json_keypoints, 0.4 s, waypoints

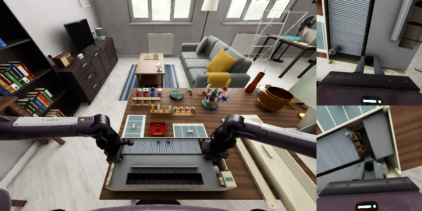R 350 -279 131, 0 -1 -100, -26 -96 1, 24. L 349 212 129, 0 0 -100, -99 -11 0, 25. Base. Head 0 45. Camera 136 -1 753, 70 0 -71, 0 -100 0
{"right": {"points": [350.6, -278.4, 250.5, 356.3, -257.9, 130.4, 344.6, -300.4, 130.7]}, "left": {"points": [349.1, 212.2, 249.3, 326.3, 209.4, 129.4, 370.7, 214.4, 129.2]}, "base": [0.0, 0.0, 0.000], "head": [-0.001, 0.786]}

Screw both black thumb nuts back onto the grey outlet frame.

{"right": {"points": [351.7, -277.7, 249.8, 359.6, -249.4, 129.7, 343.6, -307.4, 130.0]}, "left": {"points": [349.4, 213.8, 248.7, 319.1, 210.3, 128.9, 378.4, 217.0, 128.5]}, "base": [0.1, -0.1, 0.000]}
